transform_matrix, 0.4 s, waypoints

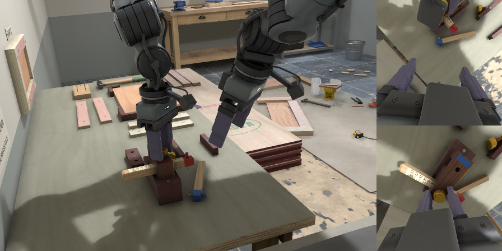R 309 91 116, 0 0 -100, -69 -72 0, 34. L 189 200 190, 25 -27 -93, -73 -68 0, 94. Base. Camera 444 822 482, -25 -89 -38, -96 29 -6
right matrix: 0.722 -0.692 -0.001 0.309 -0.692 -0.722 0.002 0.091 -0.002 -0.001 -1.000 0.116; gripper: 0.034
left matrix: 0.635 -0.732 0.246 0.189 -0.682 -0.681 -0.266 0.200 0.362 0.001 -0.932 0.190; gripper: 0.094
base: 0.000 0.000 0.000

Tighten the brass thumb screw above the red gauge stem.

right matrix: 0.658 -0.753 -0.001 0.308 -0.753 -0.658 0.002 0.091 -0.002 -0.001 -1.000 0.149; gripper: 0.046
left matrix: 0.635 -0.732 0.246 0.189 -0.682 -0.681 -0.266 0.201 0.362 0.001 -0.932 0.190
